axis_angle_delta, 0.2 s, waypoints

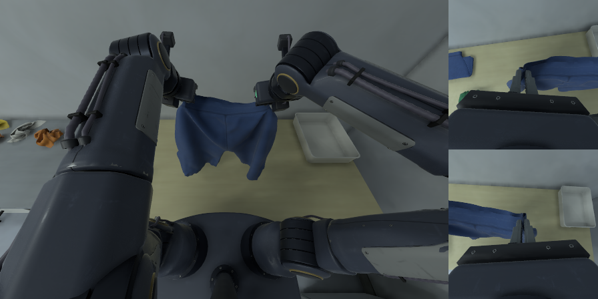R 429 -138 529, 63 -4 -78, 8 -99 12, 4. L 445 123 529, 63 -5 -78, -19 -98 -9, 8. Base. Head 0 55. Camera 44 -1 822, 57 0 -82, 0 -100 0

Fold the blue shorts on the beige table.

right position: -2.0 -0.1 -0.1; rotation: 0.01 0.98 0.21 4.7; gripper: 0.3
left position: -2.7 0.0 -0.1; rotation: 0.11 0.94 0.31 4.8; gripper: 0.8
base: 0.0 0.0 0.0
head: 0.0 0.1
